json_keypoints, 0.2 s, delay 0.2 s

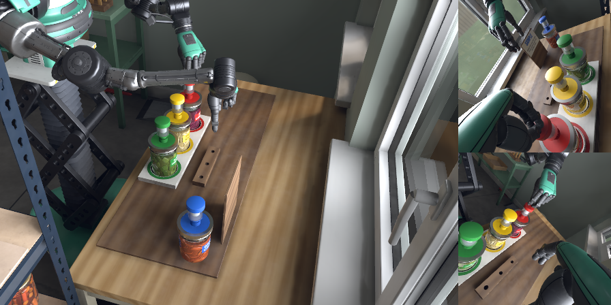R 578 -158 269, 1 0 -100, -26 97 0, 80, tips 15 -1 124, 23 94 126, 6 94 126, -10 40 66, -21 39 60. L 413 95 226, 2 -1 -100, -70 71 -2, 0, tips 14 -44 121, 23 -49 123, 6 -51 123, -10 -43 56, -22 -42 51. Base. Camera 806 -1079 963, -14 74 -65, 97 25 7
{"right": {"points": [577.6, -157.6, 389.1, 591.4, -206.0, 269.3, 565.6, -109.2, 269.0], "thumb": [15.2, -0.8, 124.2], "index": [23.4, 94.4, 125.6], "middle": [6.2, 94.4, 125.6], "ring": [-10.2, 40.0, 66.1], "little": [-21.5, 39.3, 59.8]}, "left": {"points": [411.5, 95.4, 346.0, 406.4, 101.9, 225.8, 420.5, 87.7, 226.1], "thumb": [14.2, -44.4, 121.4], "index": [22.6, -49.4, 122.9], "middle": [5.6, -51.0, 123.1], "ring": [-10.0, -43.2, 55.8], "little": [-21.9, -41.8, 50.8]}, "base": [0.0, 0.0, 0.000]}

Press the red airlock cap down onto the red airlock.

{"right": {"points": [581.5, -157.9, 387.1, 594.9, -206.3, 267.2, 569.1, -109.5, 267.1], "thumb": [15.3, -0.7, 124.3], "index": [23.4, 94.6, 125.6], "middle": [6.1, 94.3, 125.6], "little": [-21.0, 39.4, 59.5]}, "left": {"points": [416.2, 81.3, 375.0, 409.2, 88.6, 255.0, 423.4, 74.2, 255.0], "thumb": [15.4, -37.3, 124.6], "index": [23.8, -56.1, 125.7], "middle": [6.7, -55.4, 125.1], "ring": [-10.0, -40.2, 65.8], "little": [-20.9, -38.8, 59.8]}, "base": [0.3, -0.2, 0.000]}
